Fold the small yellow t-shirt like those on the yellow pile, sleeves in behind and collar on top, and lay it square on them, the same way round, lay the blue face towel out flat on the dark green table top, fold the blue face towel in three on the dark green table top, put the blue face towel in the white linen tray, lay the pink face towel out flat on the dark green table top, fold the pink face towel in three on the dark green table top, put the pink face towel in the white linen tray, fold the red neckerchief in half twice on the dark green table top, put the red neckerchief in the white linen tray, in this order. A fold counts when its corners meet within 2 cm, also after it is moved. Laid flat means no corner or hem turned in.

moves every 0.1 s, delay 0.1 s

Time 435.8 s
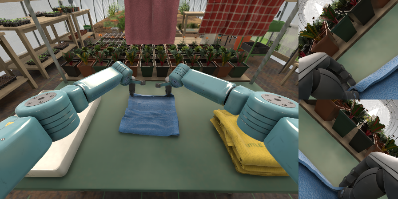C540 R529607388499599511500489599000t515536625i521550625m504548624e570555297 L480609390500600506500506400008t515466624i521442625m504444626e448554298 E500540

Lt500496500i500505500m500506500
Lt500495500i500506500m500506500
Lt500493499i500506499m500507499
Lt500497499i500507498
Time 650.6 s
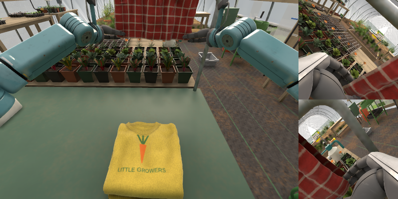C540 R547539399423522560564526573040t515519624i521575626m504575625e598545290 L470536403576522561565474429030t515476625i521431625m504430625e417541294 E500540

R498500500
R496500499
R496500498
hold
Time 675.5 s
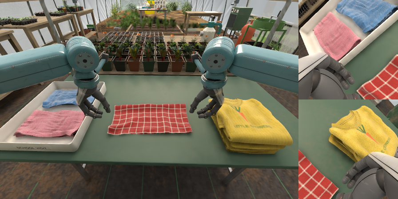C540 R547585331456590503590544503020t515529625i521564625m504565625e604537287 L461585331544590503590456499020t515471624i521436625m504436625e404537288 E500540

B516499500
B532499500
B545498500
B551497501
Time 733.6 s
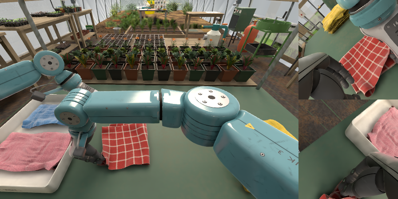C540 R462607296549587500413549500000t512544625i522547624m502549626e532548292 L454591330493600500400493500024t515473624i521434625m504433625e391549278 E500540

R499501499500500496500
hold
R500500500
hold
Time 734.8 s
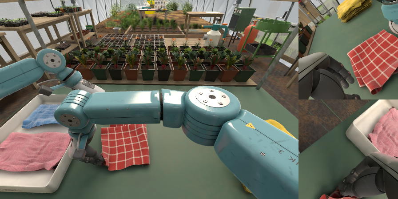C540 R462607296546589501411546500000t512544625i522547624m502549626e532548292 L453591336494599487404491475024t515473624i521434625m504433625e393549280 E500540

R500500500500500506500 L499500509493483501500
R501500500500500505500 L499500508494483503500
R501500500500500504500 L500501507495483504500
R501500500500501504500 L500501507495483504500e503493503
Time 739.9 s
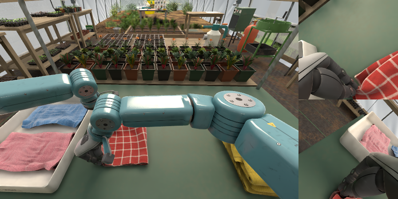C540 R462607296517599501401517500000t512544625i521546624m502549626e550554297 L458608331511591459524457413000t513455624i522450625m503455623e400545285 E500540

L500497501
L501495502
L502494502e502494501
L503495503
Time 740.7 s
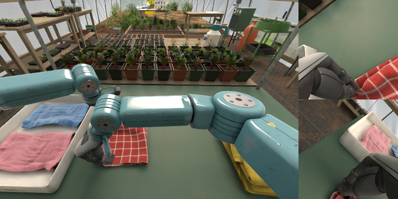C540 R462607296517599501401517500000t512544625i521546624m502549626e550554297 L459605334511590459524457413000t513455624i522450625m503455623e402543286 E500540

L506500505
L505500504
L505500503
L504500502
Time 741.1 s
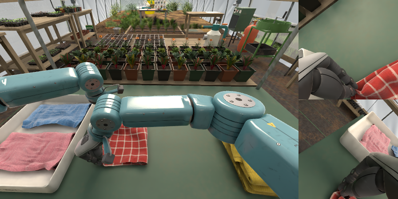C540 R462607296517599501401517500000t512544625i521546624m502549626e550554297 L462605335511590459524457413000t513455624i522450625m503455623e404543288 E500540

L503501502
hold
hold
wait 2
R499500500500500498500
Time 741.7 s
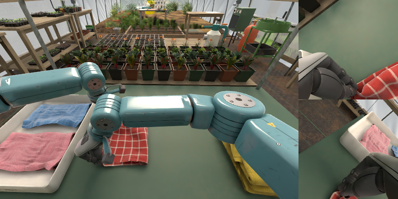C540 R462607296517599501401517500000t512544625i521546624m502549626e550554297 L463605336511591459524458413000t513455624i522450625m503455623e405543289 E500540

R498500500500500495500 L499501500
R498501500499501492500
R497501500499501490500 L498501500
R497501500500500489500 L498502499
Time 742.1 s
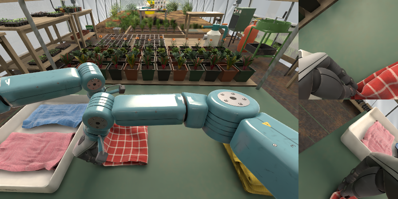C540 R462607296526597500403526500000t512544625i521546624m502549626e546553296 L462605336511591459524458413000t513455624i522450625m503455623e405544289 E500540

R497501500500500489500 L498502499
R497501500500500489500
R497501500500500490500 L499501500
R498501500500500493500
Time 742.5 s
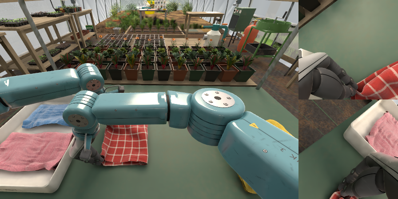C540 R461607296541591500409541500000t512544625i522546624m502549626e536550293 L462606336511591459524458413000t513455624i522450625m503455623e405544288 E500540

R499500500500500495500 L499501500
hold
R499500500
hold
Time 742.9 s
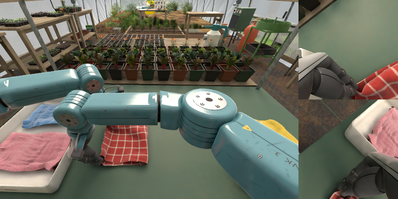C540 R461607296547588499412547500000t512544625i522546624m502549626e531549291 L461606336511591459524458413000t513455624i522450625m503455623e404544288 E500540

hold
R500501501501500501500t507534483i497480489
R499502502501500504500t505524490i498489495m503492495
R498502502500500506500t504504497i499502499m502502498
R498501501500500508500t503490500i501510501m502511500e513501506
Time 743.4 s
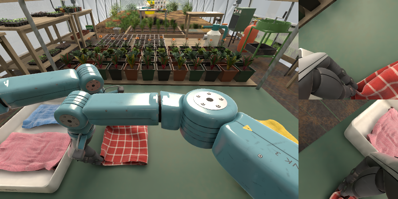C540 R461608297544590500410544500000t512544625i521547624m502550626e532549292 L461606336511591459524458413000t513455624i522450625m503455623e404544288 E500540

R498500500500500508500t503488500i501513501m501510499
R497499500500500508500t504488500i500513501m501508499
R496499500500500508500t502494500i500507500m500503499
R497500500500500507500t500499500i500501500m500500499
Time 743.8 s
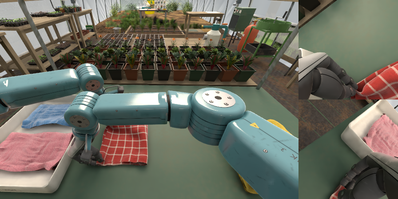C540 R459608297534594500406534500011t515534625i521559626m504561626e537550293 L461606336511591459524458413000t513455624i522450625m503455623e404544288 E500540

R497501500500500507500m500499500
R496501500500500507500
R495500500500500507500t500501500
R494500501500500507500
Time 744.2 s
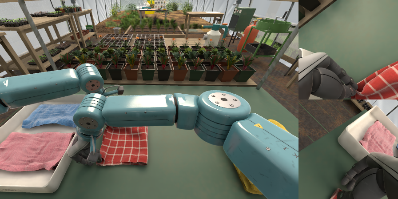C540 R457608297524597500403524500013t515533625i521561626m504561625e541553295 L461606336511591459524458413000t513455624i522450625m503455623e404544288 E500540

R492500500500500506500
R492498500500500505500
R493494500500500506500
R494489500500500507500
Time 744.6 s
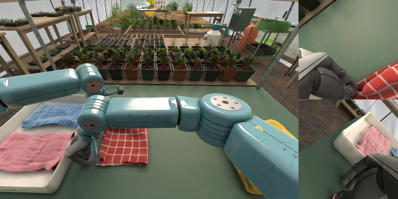C540 R454608297515599500401515500012t515533624i521561626m504561625e542555295 L461606336511591459524458413000t513455624i522450625m503455623e404544288 E500540

R497484500500500507500
R499480500500500507500
R502481500500500506500
R504483500500500504500
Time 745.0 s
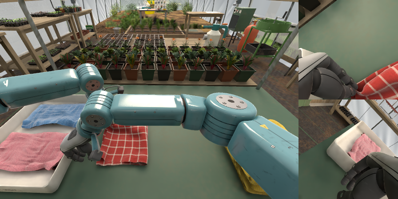C540 R452602297504600500400504500012t515533624i521561626m504561625e545554296 L461606336511591459524458413000t513455624i522450625m503455623e404544288 E500540

R503490500500500502500
hold
hold
hold
L499500500501500500500t506474487i497519491m502505497
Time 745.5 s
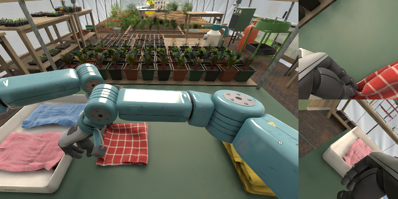C540 R453597297500600501400500500012t515533624i521561626m504561625e548553296 L461606336511591459524458413000t513455624i522450625m503455623e404544288 E500540

L498501500502500501500t504490494i499506496m501497499
L498501499504500501500t503509500i500491500m500487502
L498501499506501502500t502516501i499486500m500487501
L498501499507500502500t503518502i499485500m501491501
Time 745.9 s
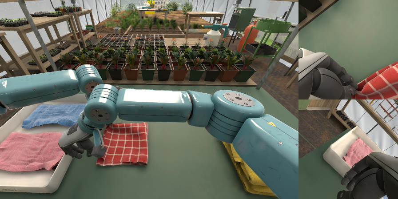C540 R453597297501600500400501500012t515533624i521561626m504561625e548553296 L461606336510592462524461411000t513455622i522448625m504450623e403544287 E500540

L499500499507500502500t501512501i499491500m501491501
L499500499507500502500t500504500i500497500
L499500499507500502500t499500500
L499500499506500501500t500499500i500501500e496496497
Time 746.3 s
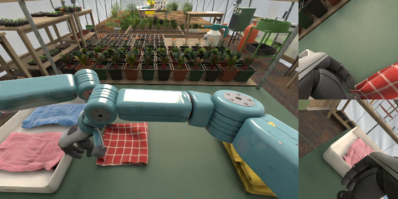C540 R453597297501600500400501500012t515533624i521561626m504561625e548553296 L460606336507596472525471408021t515472624i521435625m504437625e401544286 E500540

L499499499506500501500
L499499499506500502500
L500499498505500502500
L500496498503500501500
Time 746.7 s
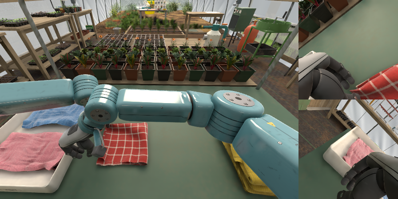C540 R453597297501600501400501500012t515533624i521561626m504561625e548553297 L459606336505598481525480405021t515471624i521435625m504435626e400543285 E500540

L499493499502500500500
L498489500502500500500
L498485500502500501500
L497482501
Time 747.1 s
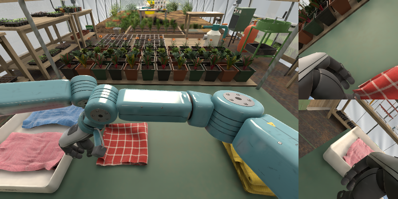C540 R453597297501600500400501500012t515533624i521561626m504561625e548553296 L459604335504599485526484405021t515471624i521436625m504435626e399542284 E500540

L496480502501500500500
L496483502
L496487501
L498493501
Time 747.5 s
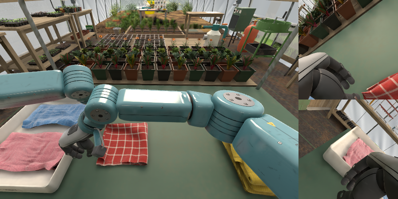C540 R453597297501600501400501500012t515533624i521561626m504561625e548553296 L458596336504599487526486404021t515471624i521436625m504435626e397539283 E500540

hold
hold
R503501502500500501500
R506501503500500502500
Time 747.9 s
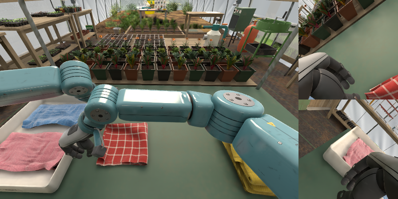C540 R453597297501600500400501500012t515533624i521561626m504561625e548553296 L457594336504599487526486404021t515471624i521436625m504435626e397538283 E500540

R508502505500500504500
R509504505499500505500
R510506505499499504500e516506501
R509507506500499504500
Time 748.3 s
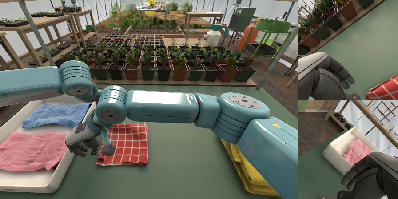C540 R455598299496600500400496500012t515533624i521561626m504561625e553556297 L457594336504599487526486404021t515471624i521436625m504435626e397538283 E500540

R508508505500500504500
R508509504500500503500
R506510504500500503500
R504510503500500503500
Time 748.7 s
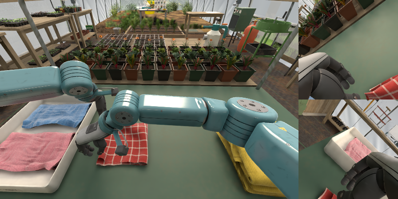C540 R459602301490599500401490500012t515533624i521561626m504561625e559559297 L457594336504599487526486404021t515471624i521436625m504435626e397538283 E500540

R503511501
R502510500
R500508500
R500506501
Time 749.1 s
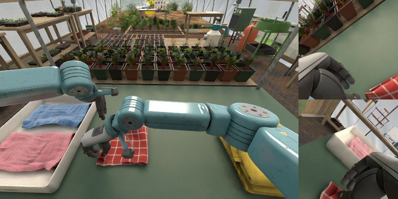C540 R460606301487599500401487499012t515533624i521561626m504561625e562563296 L457594336504599487526486404021t515471624i521436625m504435626e397538283 E500540

R500503500
hold
hold
hold
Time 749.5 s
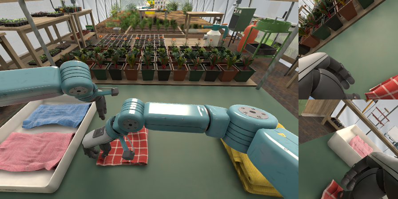C540 R460607301487599500401487500012t515533624i521561626m504561625e562564296 L457594336504599487526486404021t515471624i521436625m504435626e397538283 E500540

R500501500
hold
R500502500
hold
R499501498
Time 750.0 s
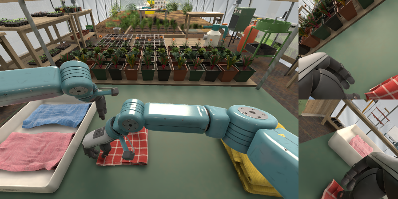C540 R460608301487599500401487500012t515533624i521561626m504561625e562564296 L457594336504599487526486404021t515471624i521436625m504435626e397538283 E500540

R499501496
R499502496
R499502497
R499501497
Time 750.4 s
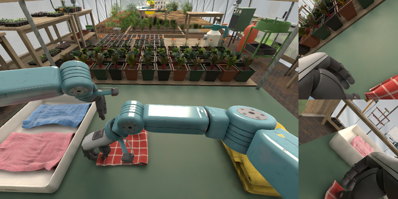C540 R460609300487599500401487499012t515533624i521561626m504561625e561564296 L457594336504599487526486404021t515471624i521436625m504435626e397538283 E500540

R499501497
R499502496
hold
hold
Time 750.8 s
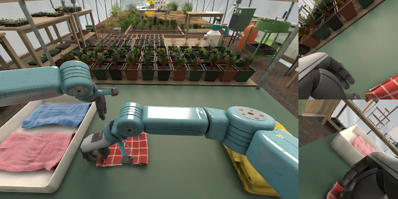C540 R459609299487599500401487500012t515533624i521561626m504561625e561565295 L457594336504599487526486404021t515471624i521436625m504435626e397538283 E500540

R500502499
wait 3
Rt502499500
R500503500
hold
R500503500
hold
R500504500
Rt502499501
R500504499
R500504498
R500504497t502498501
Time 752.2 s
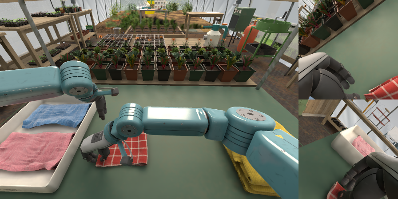C540 R459609299487599500401487499012t515534624i521561626m504561625e561565295 L457594336504599487526486404021t515471624i521436625m504435626e397538283 E500540

R500504497
hold
R500504498
R500504497t503497501
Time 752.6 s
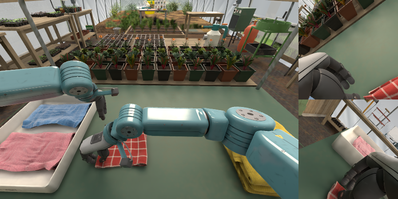C540 R459609298487599500401487499011t515535624i521561626m504561625e561565295 L457594336504599487526486404021t515471624i521436625m504435626e397538283 E500540

R500504497
Rt503496501
R501504498
hold
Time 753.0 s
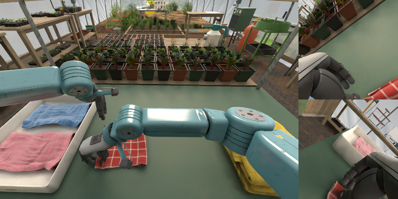C540 R459609297487599500401487499011t515535624i521561626m504561625e561565295 L457594336504599487526486404021t515471624i521436625m504435626e397538283 E500540

hold
Rt503495501
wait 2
Rt502495501 L499502500t500506500i500494500m500494500
L497504500502500501500t500511500i500488500m500488500
Rt502495501 L496507499503500501500t500516500i500484500m500485500
